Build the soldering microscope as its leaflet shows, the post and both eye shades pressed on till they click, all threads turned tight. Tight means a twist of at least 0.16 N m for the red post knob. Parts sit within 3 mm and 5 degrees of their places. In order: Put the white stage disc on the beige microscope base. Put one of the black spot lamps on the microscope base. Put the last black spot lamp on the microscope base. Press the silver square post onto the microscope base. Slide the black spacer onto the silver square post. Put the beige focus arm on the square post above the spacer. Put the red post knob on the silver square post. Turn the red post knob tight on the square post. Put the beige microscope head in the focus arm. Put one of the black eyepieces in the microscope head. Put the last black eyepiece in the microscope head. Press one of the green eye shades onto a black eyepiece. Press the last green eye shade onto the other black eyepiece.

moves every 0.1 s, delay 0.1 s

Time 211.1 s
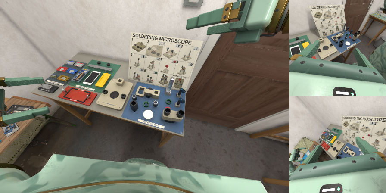C555 R539526326438543566579532553110e623549267 L427554293576538553553510416110e387583210

hold
R500496499e501495498 L500496499e499495498
R500488498e502485495 L500489499e497486495
R500480498501500500500e502477492 L500481498501500500500e495477494
R500478498e501475492 L500479498e494474494
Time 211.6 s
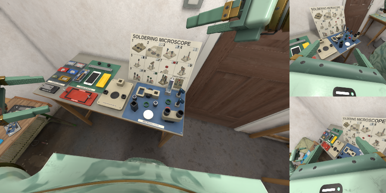C555 R539526327438543566579532553110e623549267 L427554294576538553553511416110e386584211

R500482500e500478493 L500482500e495476496
R500489502499500500500e500484495 L500488501499500500500e496483497
Le498491498
L500500501
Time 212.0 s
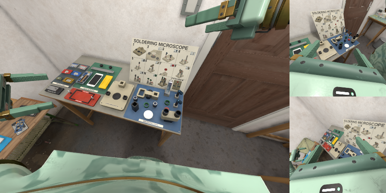C555 R539527330438544565579532553110e624547268 L428555297576538552553510416110e384581212

hold
hold
hold
L500499499 B500501500
B500506500
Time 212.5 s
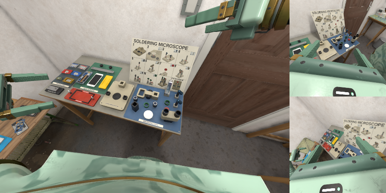C555 R539527330438544565579532553110e624547268 L428555297576538552553510416110e384581212

B500514500
B500523500
B500531500
B500537500
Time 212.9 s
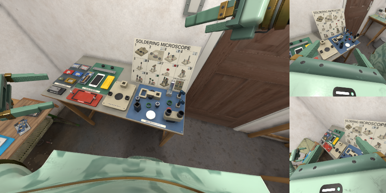C555 R539527330438543565578532553110e624547268 L428555297576538553553510416110e383581212

B500543500
B500548500
B500550500
B500552500
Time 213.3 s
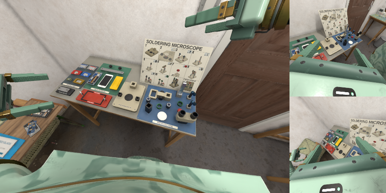C555 R539527330438543565579532553110e624547268 L428555297576538553553510416110e384581212

B499553500
B499553500
B500550501
B500546501
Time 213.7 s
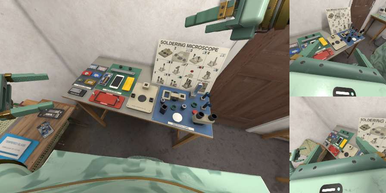C555 R539527330438544565579532553110e624547268 L428555297576538552553510416110e384581212

B500542500
B500536500
B500529500
B500521500
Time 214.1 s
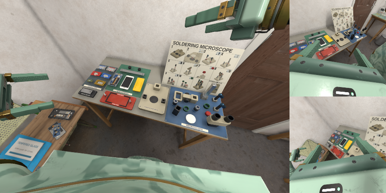C555 R539527330438544566579532553110e624547268 L428555297576538552553510416110e384581212

R503500500 B500513500
hold
hold
hold
